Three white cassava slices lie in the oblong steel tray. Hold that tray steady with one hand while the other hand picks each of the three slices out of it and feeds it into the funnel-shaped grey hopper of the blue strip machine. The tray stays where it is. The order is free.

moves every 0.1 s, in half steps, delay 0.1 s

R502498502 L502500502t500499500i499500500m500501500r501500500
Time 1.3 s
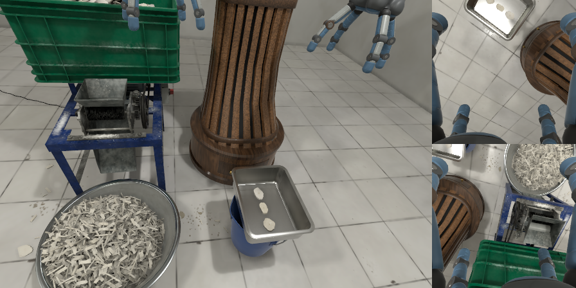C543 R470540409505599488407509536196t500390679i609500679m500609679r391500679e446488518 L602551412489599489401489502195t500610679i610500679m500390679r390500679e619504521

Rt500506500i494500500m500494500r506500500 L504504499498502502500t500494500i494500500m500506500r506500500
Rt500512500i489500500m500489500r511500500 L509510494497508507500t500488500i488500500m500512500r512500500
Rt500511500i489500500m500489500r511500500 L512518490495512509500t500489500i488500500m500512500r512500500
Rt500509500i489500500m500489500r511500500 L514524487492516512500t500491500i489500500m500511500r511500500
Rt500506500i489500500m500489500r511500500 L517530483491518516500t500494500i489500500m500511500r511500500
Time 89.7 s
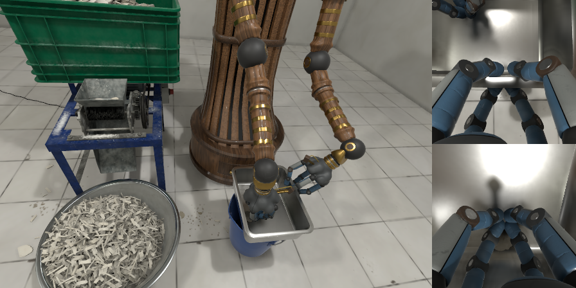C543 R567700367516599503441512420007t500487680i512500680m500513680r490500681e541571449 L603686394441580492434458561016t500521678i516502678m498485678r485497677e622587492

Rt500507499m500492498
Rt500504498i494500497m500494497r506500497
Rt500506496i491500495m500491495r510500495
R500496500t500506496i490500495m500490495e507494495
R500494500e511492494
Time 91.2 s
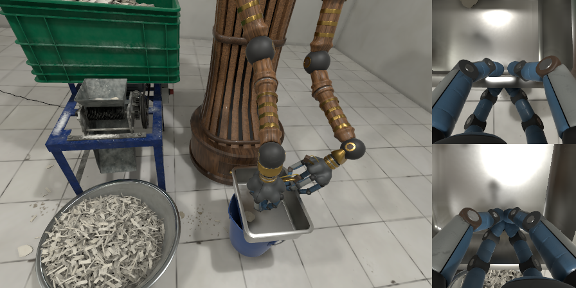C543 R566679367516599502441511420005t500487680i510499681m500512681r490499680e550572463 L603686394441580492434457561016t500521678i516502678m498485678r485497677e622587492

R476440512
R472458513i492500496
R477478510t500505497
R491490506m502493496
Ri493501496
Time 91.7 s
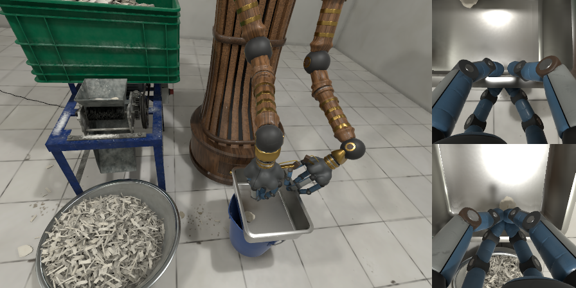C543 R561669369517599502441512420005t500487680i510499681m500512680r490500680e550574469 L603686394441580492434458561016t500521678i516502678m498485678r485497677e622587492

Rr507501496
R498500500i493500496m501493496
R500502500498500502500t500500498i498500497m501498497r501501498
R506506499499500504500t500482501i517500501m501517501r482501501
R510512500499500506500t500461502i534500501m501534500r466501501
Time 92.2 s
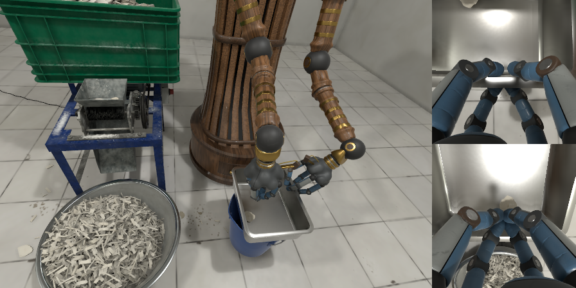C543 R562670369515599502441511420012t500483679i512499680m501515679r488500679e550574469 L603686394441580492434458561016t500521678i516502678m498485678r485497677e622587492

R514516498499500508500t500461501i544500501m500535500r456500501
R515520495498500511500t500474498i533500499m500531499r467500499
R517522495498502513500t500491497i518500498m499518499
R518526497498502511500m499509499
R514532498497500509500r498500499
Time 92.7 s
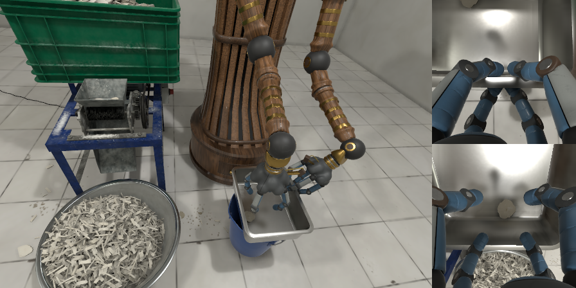C543 R566676368505600501440504420090t500445679i555499679m501555679r445501679e552572465 L603686394441580492434458561016t500521678i516502678m498485678r485497677e622587492

R508534499
R504534499498500502500i500501500
R500534498t500501500i499501499m500499500r501499500
R500534500
R498534500i499500500
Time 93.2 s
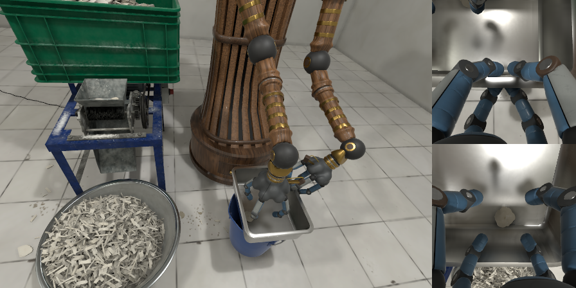C543 R567687367502600501440502420090t500445678i554500678m500555679r445500679e551570459 L603686394441580492434458561016t500521678i516502678m498485678r485497677e622587492

R496534501
R496530501
R498526500
R498520500
R498516500
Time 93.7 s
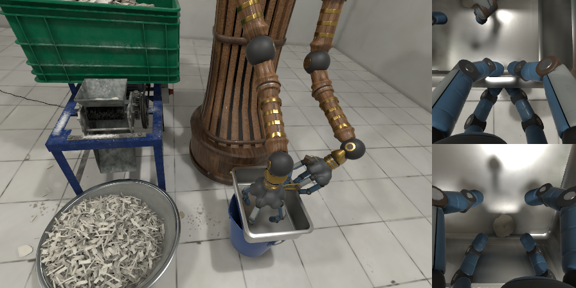C543 R566695367502600501439502420089t500446678i554500679m500554679r446500679e548569454 L603686394441580492434458561016t500521678i516502678m498485678r485497677e622587492

R498510502
hold
hold
hold
R496502499
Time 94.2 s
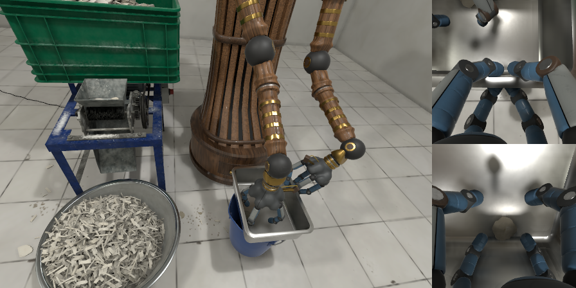C543 R566697367502600500440502420089t500446678i554500679m500554679r446500679e547569453 L603686394441580492434458561016t500521678i516502678m498485678r485497677e622587492

R493506497498500502500t500501500i497500499m500497500r503500500
R494510499i498500500m500498500r502500500
R496512499i498500500
R498512500t500502500i497500500m500498500r502500500
R498510502t500499500i500499500m499500500r500501500
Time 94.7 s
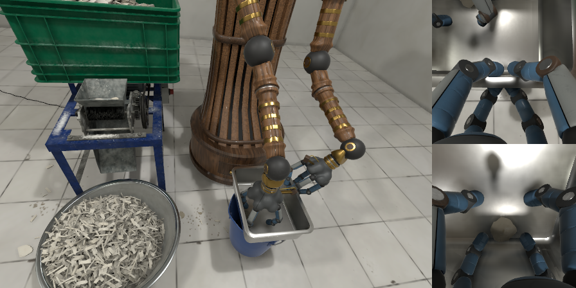C543 R565700366501600500439501420086t500447678i552500679m500552679r448500679e546568450 L603686394441580492434458561016t500521678i516502678m498485678r485497677e622587492

R498506500500500500500t500501500i497500500m500497500r503500500
R498502500i498500500m500499500r502500500
Rt500507500i496500500m500496500r504500500
R496500503t500509500i496500500m500496500r504500500
Rt500504500i496500500r504500500
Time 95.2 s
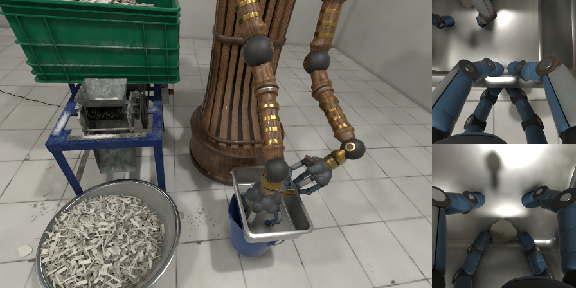C543 R565701366501600500439501420076t500453678i548500679m500548678r452500679e545568447 L603686394441580492434458561016t500521678i516502678m498485678r485497677e622587492

Rt500504500i496500500m500496500r504500500
Rt500499500i501500500m500500501r500500501
Rt500502500i498500500m500498500r502500500
hold
Ri497500499m500497499r504500499
Ri499500500m500498500r502500500
Ri498500500m500498500r502500500
Rt500501500i498500500m500498500r502500500
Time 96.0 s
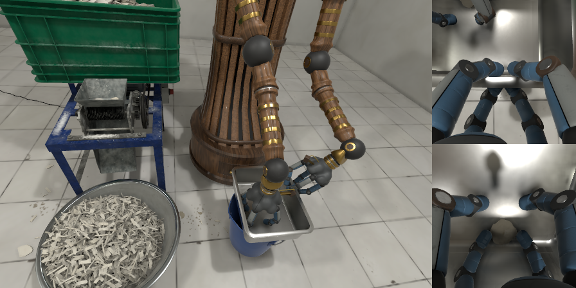C543 R565701366501600500439501420068t500456678i543500678m500544678r457500679e545568447 L603686394441580492434458561016t500521678i516502678m498485678r485497677e622587492

Rt500499500i501500500m500500501r501500500
Rt500501500i498500500m500498500r503500500
hold
Rt500502500m500498499r502500499
hold
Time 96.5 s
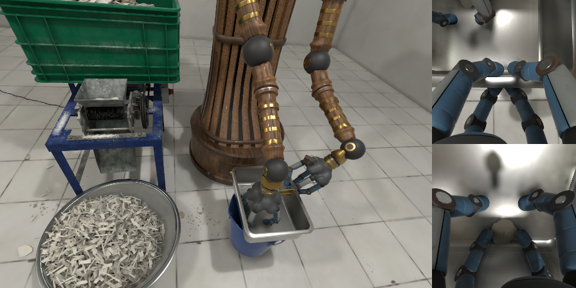C543 R565701366501600500439501420066t500457678i541500678m500542679r459499679e545568447 L603686394441580492434458561016t500521678i516502678m498485678r485497677e622587492

hold
R500498502
R504496501500498500500
R509496503500494500500
R509498507500490500500
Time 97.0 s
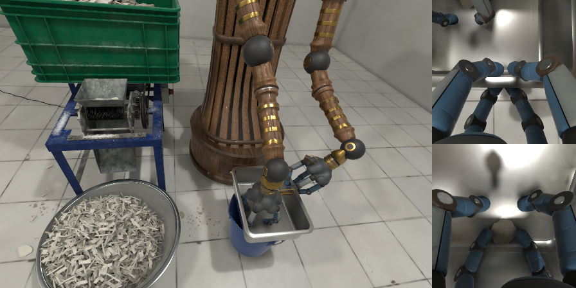C543 R566701366501600500440501420064t500458678i541500678m501542678r459499678e545567447 L603686394441580492434458561016t500521678i516502678m498485678r485497677e622587492

R510498508500486500500
R510498508500482500500
R512498508500478500500
R512498508500476498500
R512498510500476498500
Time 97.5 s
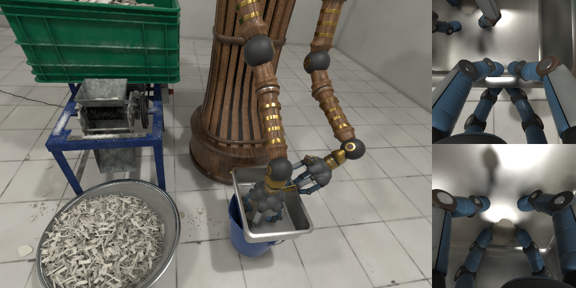C543 R569701368501600500455501411064t500458678i541500678m501542678r459499678e546568448 L603686394441580492434458561016t500521678i516502678m498485678r485497677e622587492

R512498510500476500500
R512496510500474500500
R512496510500472500500
R512498508500474500500
R512498508500476500500
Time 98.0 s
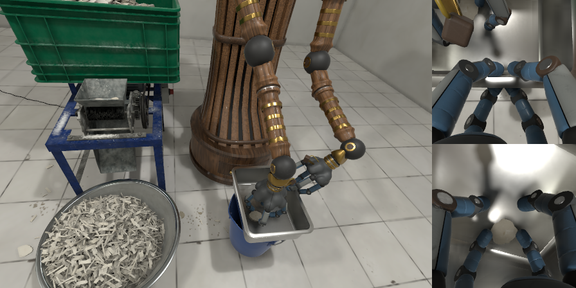C543 R572701371501600501477501403064t500458678i541500678m501542678r459499678e546568450 L603686394441580492434458561016t500521678i516502678m498485678r485497677e622587492

R510498508500476500500
R508498509500476498500
R507498507500480498500
R507498505500482500500
R505498505500486500500
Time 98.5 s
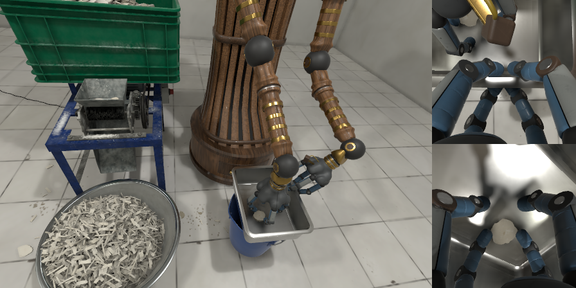C543 R575701373501600501501501400064t500458678i541500678m501542678r459499678e547569451 L603686394441580492434458561016t500521678i516502678m498485678r485497677e622587492

R503498506500490500500
hold
hold
hold
Rt500499500i501500500r500501500
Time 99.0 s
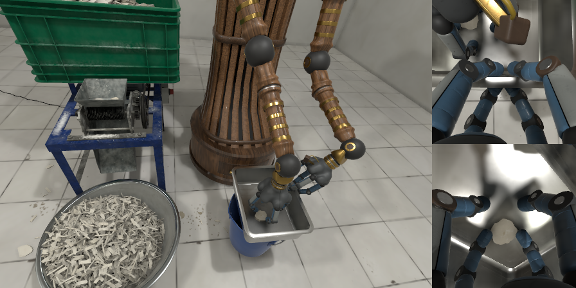C543 R576701373501600501507501400064t500458678i541500678m501542678r459499678e547569451 L603686394441580492434458561016t500521678i516502678m498485678r485497677e622587492

Rt500497500i504500500m499502500r497501500
Rt500494501i507500501m499506501r493501501
Rt500494501i507500501m499507501r492500501
Rt500496500
Ri503500500r497500500
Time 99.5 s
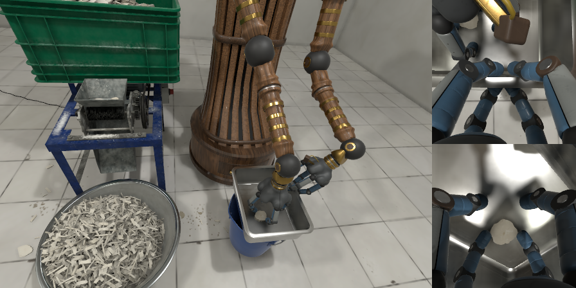C543 R576701373501600501507501400076t500452679i547500679m500547679r453500679e547569451 L603686394441580492434458561016t500521678i516502678m498485678r485497677e622587492

Rm500501500
hold
R498492500
R498480500
R496476499498500500500
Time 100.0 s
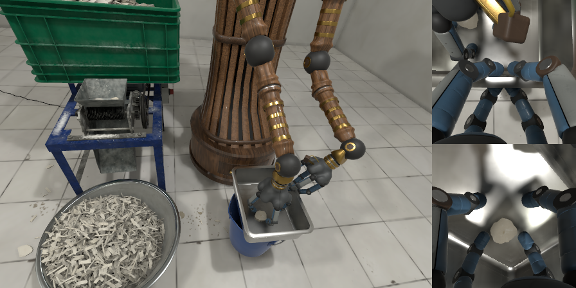C543 R576700373501600501507501400078t500451679i549500679m500549679r451500679e547569454 L603686394441580492434458561016t500521678i516502678m498485678r485497677e622587492

R493478495494498503500
R490482492489498508500
R490488488484498515500
R487492486481498518500
R487494484477498518500
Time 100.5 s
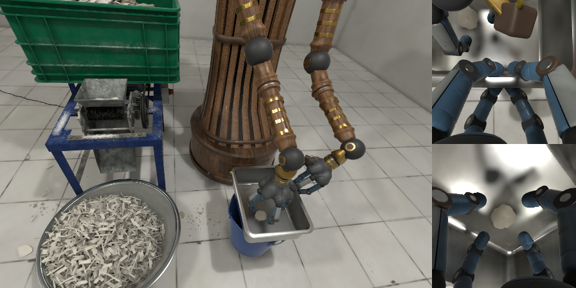C543 R573696370491599490509490401078t500451679i549500679m500549679r451500679e548572461 L603686394441580492434458561016t500521678i516502678m498485678r485497677e622587492

R485494482477498518500
R483494485479498518500
R487496486480498516500
R490496488484498513500
R490496490488498510500
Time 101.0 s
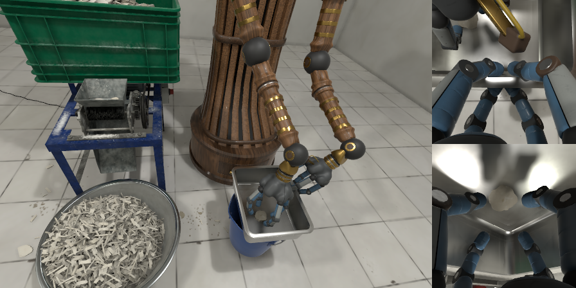C543 R569694364477593471514474405078t500451679i549500679m500549679r451500679e547574465 L603686394441580492434458561016t500521678i516502678m498485678r485497677e622587492

R491498493489498508500
R493498495491498506500
R498498498496500503500
hold
hold
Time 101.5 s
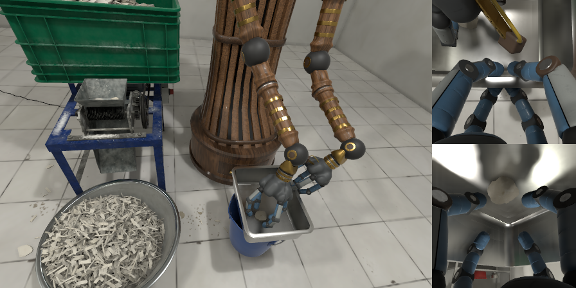C543 R567694363473590466516469406078t500451679i549500679m500549679r451500679e546574465 L603686394441580492434458561016t500521678i516502678m498485678r485497677e622587492

R498498502
R498502502500498500500
R496510501500494500500
R496514501500494500500
R498512500500496500500
R498510500
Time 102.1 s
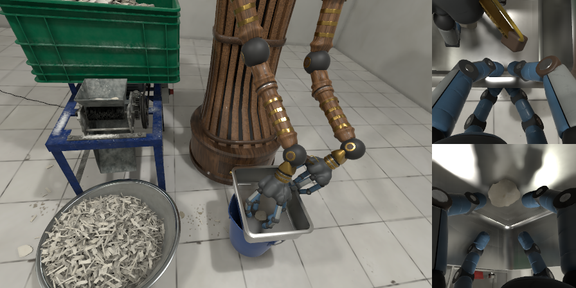C543 R567697363474590465519469407078t500451679i549500679m500549679r451500679e546574463 L603686394441580492434458561016t500521678i516502678m498485678r485497677e622587492

R498508500
R500504502
hold
Rt500499501
Rt500501501i498500500m500496500r503500500
Rt500504501i495500500m500494500r505500500
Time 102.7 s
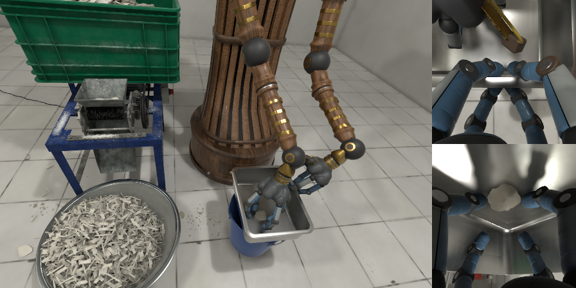C543 R567698363474590465520470407077t500452678i548500679m500549679r451500679e546573462 L603687394441580492434458561016t500521678i516502678m498485678r485497678e622587492

Rt500505500
R498500500t500505500i495500500m500494500r505500500
Rt500505500i495500500m500494500r505500500
Rt500505500i495500500m500494500r505500500
Rt500505500i495500500m500494500r505500500
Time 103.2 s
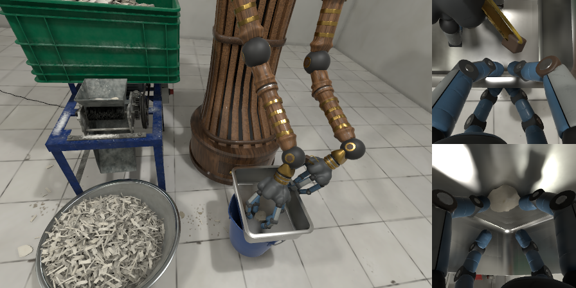C543 R567699363474590465520470407063t500459679i543500679m500541679r457500679e546573461 L603687394441580492434458561016t500521678i516502678m498485678r485497678e622587492

Rt500505500i495499500m500494500r505500500
Rt500501500i500499500m500494500r505500500
Rm500494500r505500500
Rt500499499m500494499r505500500
Rm500494500r505500500
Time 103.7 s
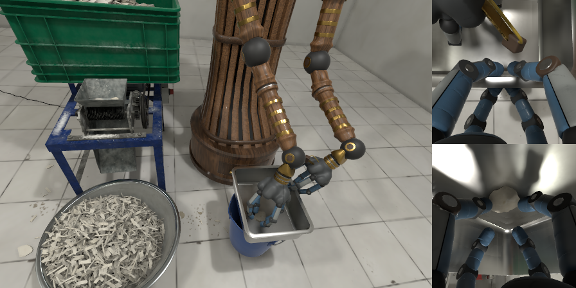C543 R567699363474590465520469407050t500462679i540502679m500532679r465500679e546573462 L603687394441580492434458561016t500521678i516502678m498485678r485497678e622587492

Rm500494500r505500500
Rm500495500r505500500
Rm500494500r505500500
Rm500494500r505500500
Rm500494500r505500500
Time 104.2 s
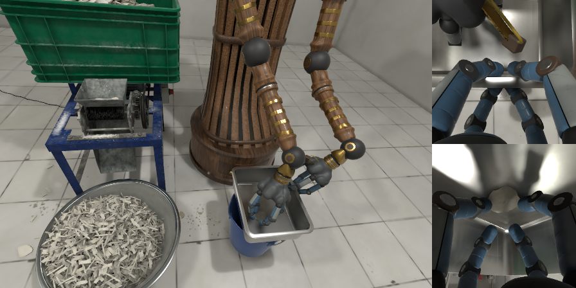C543 R567699363474590465520469407043t500462678i541501679m500524679r472500679e546573462 L603687394441580492434458561016t500521678i516502678m498485678r485497678e622587492

Rm500494500r505500500
Rm500494500r506500500
Rm500494500r506500500
Rm500493500r506500500
Rm500493499r506500500
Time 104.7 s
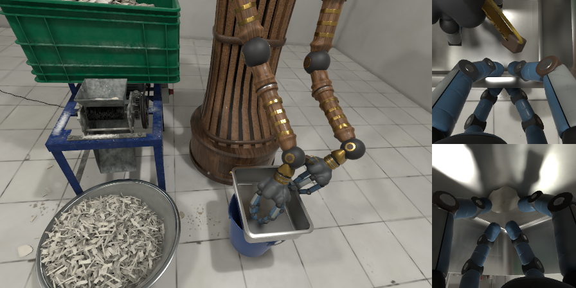C543 R567699363474590465520469407035t500462678i541501679m500516680r479500679e546573462 L603687394441580492434458561016t500521678i516502678m498485678r485497678e622587492

Rm500493499r506500500
Rm500494499r506500500
Rr507500499
Rr507500499
Rr508501499
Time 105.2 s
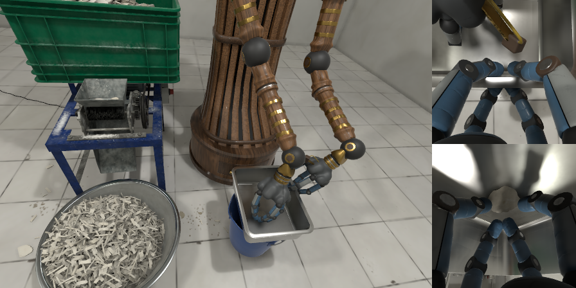C543 R567699363474590465520469407027t500462678i541501679m501508680r487499680e546573462 L603687394441580492434458561016t500521678i516502678m498485678r485497678e622587492

Rt500502499i495499498m499494496r506501496
Rr506501495
R498496502
Ri495498499
R498496500r504503498
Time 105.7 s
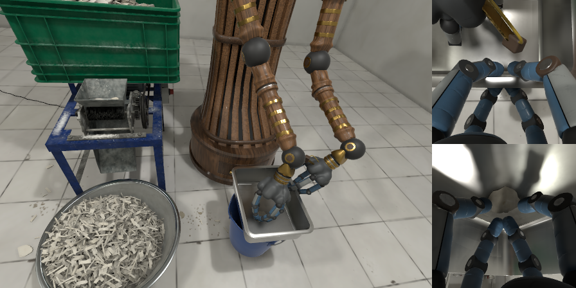C543 R567698363474590465520469407024t500462678i539502678m503505678r490497679e546574462 L603686394441580492434458561016t500521678i516502678m498485678r485497678e622587492

R498494500
R498492500
R500490500
R500486502
R498482502
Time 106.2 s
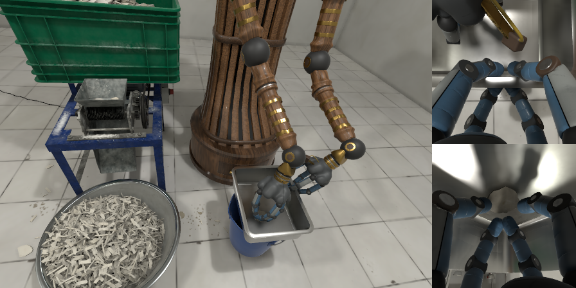C543 R567697363474590465519469407025t500461678i538503679m503505678r490497679e546574464 L603686394441580492434458561016t500521678i516502678m498485678r485497678e622587492

R498484500
R500486500
R500490500
hold
hold
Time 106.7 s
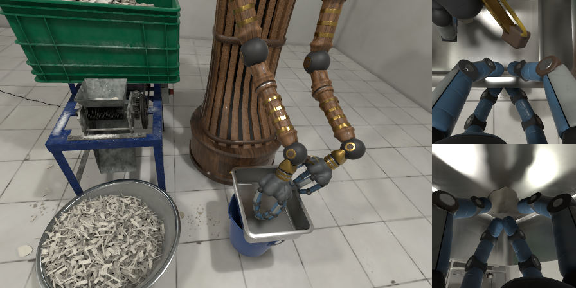C543 R567694363474590465520469407025t500461678i538503679m503505678r490497679e545575467 L603686394441580492434458561016t500521678i516502678m498485678r485497678e622587492

R498482502
R496466503
R494452503e494510534
R492440503e492512538
R492424503e486514537
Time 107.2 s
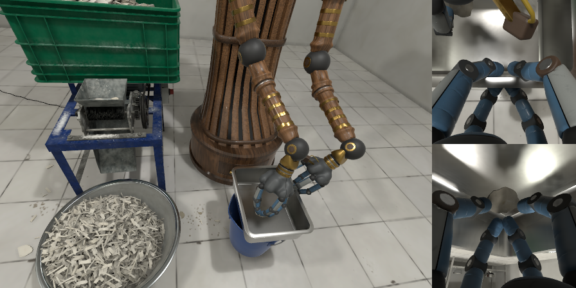C543 R567687363474590465520469407025t500461678i538503679m503505678r490497679e544578472 L603686394441580492434458561016t500521678i516502678m498485678r485497678e622587492

R488414502e479514534
R476406502e475514531
R462404501500504500500e472512523
R440416496500514502500e480508512
R424430493500526502500e494502499
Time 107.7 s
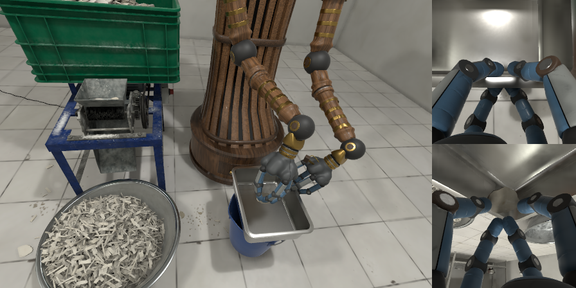C543 R560661363474590465518469407025t500461678i538503679m503505678r490497679e535583482 L603686394441580492434457561016t500521678i516502678m498485678r485497678e622587492

R415438492500530502500
R411440491498528502500
R407440490499528504500
R407440490501528504500
R409440491500528502500
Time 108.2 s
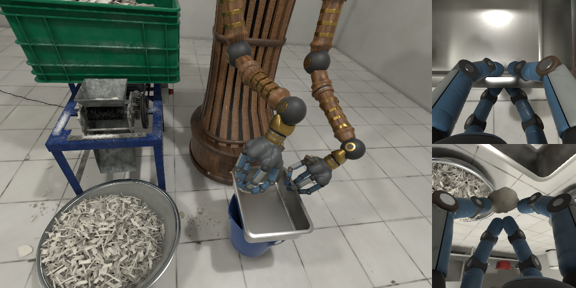C543 R536643361465589472494468405025t500461678i538503679m503505678r490497679e533583480 L603686394441580492434458561016t500521678i516502678m498485678r485497678e622587492

R409442491500528502500e518490477
R410442493500526502500e522488474
R408442498498526502500e518488473
R407444504499528504500
R408444508499528504500
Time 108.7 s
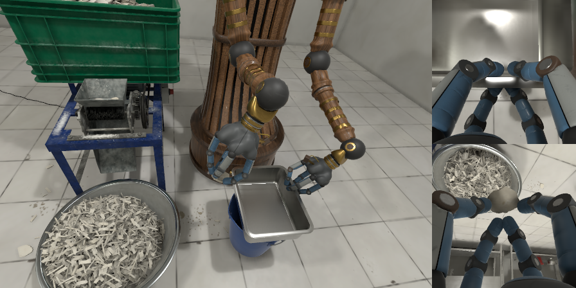C543 R510627359459589482470468410025t500461678i538503679m503505678r490497679e536581474 L603686394441580492434458561016t500521678i516502678m498485678r485497678e622587492

R407446514500528502500
R406450522500528502500
R407452528499528504500
R408454534499528504500
R409458540501530504500
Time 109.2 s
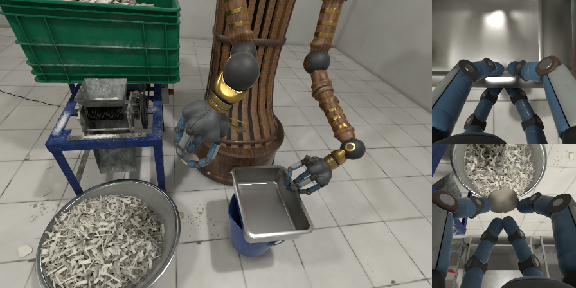C543 R484613365454589493448467421025t500461678i538503679m503505678r490497679e536580468 L603686394441580492434458561016t500521678i516502678m498485678r485497678e622587492

R412462546503530506500
R416464553503530506500
R417468559501532506500e497496480
R418472563501532506500e493498483
R422474568503530506500
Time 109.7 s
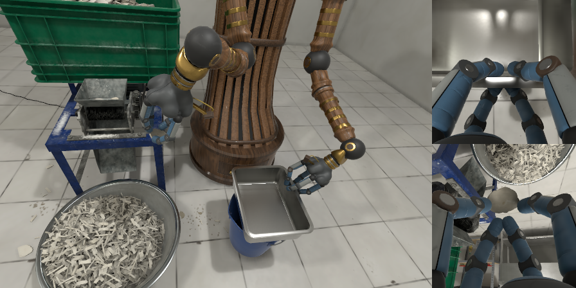C543 R460603380451587508428466439025t500461678i538503679m503505678r490497679e534579463 L603686394441580492434458561016t500521678i516502678m498485678r485497678e622587492

R423476572503528506500
R425478574503526506500
R428480575503526504500
R428482577503528504500
R426482578503528506500
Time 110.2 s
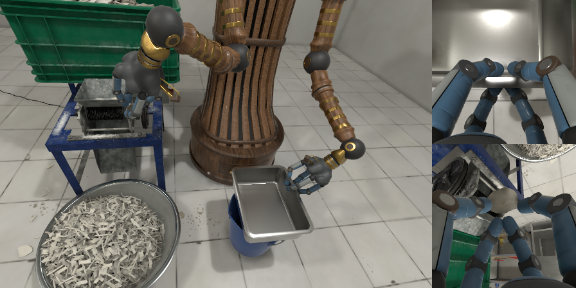C543 R439597400453585523416464460025t500461678i538503679m503505678r490497679e527580461 L603686394441580492434458561016t500521678i516502678m498485678r485497678e622587492

R428480575503526506500
R428480577503526504500e501484461
R428482577501528504500e502480453
R428482575501528506500e481488461
R428484575503528506500
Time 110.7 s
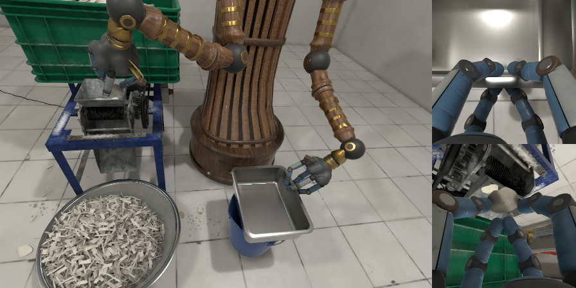C543 R419592422458583536409462483025t500461678i538503679m503505678r490497679e523577452 L603686393441580492434458561016t500521678i516502678m498485678r485497678e622587492

R435494570503526506500
R442510563503524506500
R450534553501514504500
R459552546501504504500
R473560533
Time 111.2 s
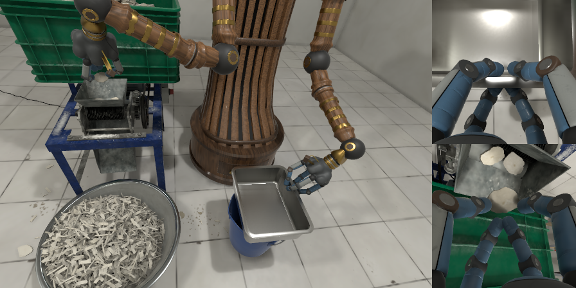C543 R402596440464581546409459500025t500461678i538503679m503505678r490497679e515578450 L602686394441580492433458561016t500521678i516502678m498485678r485497678e622587492

R483556521
R490546514
R494534511m497497499r504503498
R499518504t500501500i499497499m497507501r495503500
R501504504t500496500i504497500m497526503r478503501
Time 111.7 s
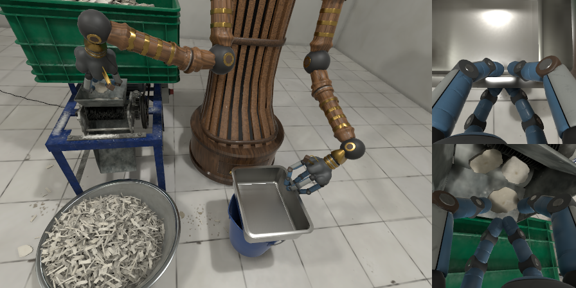C543 R398610445463581546409458500025t500461678i538503679m503506678r489497679e514581457 L602686394441580492433458561016t500521678i516502678m498485678r485497678e622587492

Rt500494500i507498500m497535501r473502501
Rt500494500i507499500m499531500r471501500
Ri504500500m500521499
hold
hold
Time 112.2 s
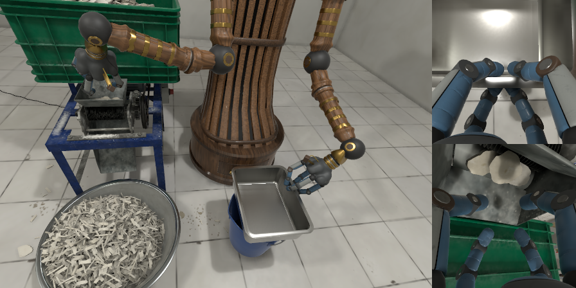C543 R398610445463581546409458500068t500454679i545500679m500542679r458500679e514581457 L602686394441580492433458561016t500521678i516502678m498485678r485497678e622587492

Rr498500500
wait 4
R502498502
hold
hold
hold
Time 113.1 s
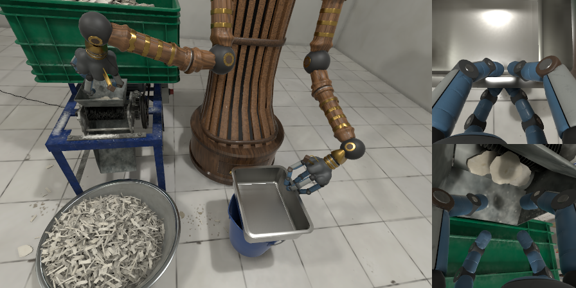C543 R398610445463581546409458500072t500454679i545500679m500545679r455500679e514581457 L602686394441580492433458561016t500521678i516502678m498485678r485497678e622587492

R504484497 Lt500499500i497499499m501501499r502501499
R507468495 Lt500501500i499500500m500501500r501500500
R510456490 Li501500500m500499500r499500500
R514450487 Lt500502500i502500500m500498500r498500500
R519442480 Lt500502500i503500500m500497500r497500500
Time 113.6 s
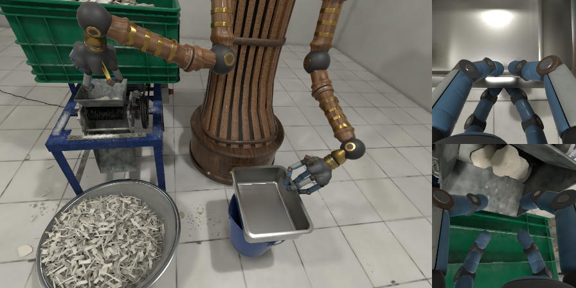C543 R400601442463581545409458500072t500454679i545500679m500545679r455500679e515579452 L602686393441580492434457562019t500523678i517503679m498484678r484497678e622587492

R525438471t500497500i504500500m500504500r496500500 Lt500503500i503500500m500497500r496500500
R536442461500494500500t500491500i509500500m500509500r491500500e512488476 Lt500508500i512499500m501488501r488501501
R543452454500488500500t500487500i514500500m500514500r486500500 Lt500514500i516498500m502483501r483502501
R550466449502484500500e535488492 L500496502t500517500i520498500m502479501r479502501
R553476444502482500500t500494500e556478484 Lt500518501i520498501m501479501r479502501
